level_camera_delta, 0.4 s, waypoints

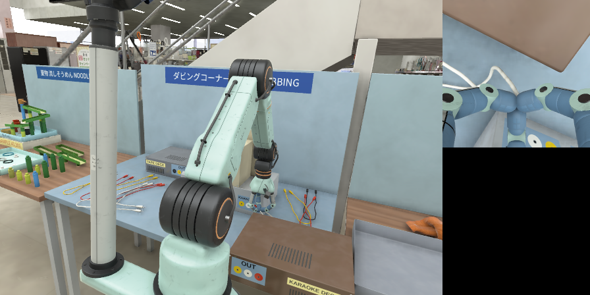R 174 543 932, 0 100 -1, -89 0 45, 1, tips 0 -8 133, 7 4 133, -8 5 133. Base. Camera 622, 1 29 96, 100 -4 0

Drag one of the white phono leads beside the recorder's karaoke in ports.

R436560517500500500499t500507495i491494492m509493492 B500500500
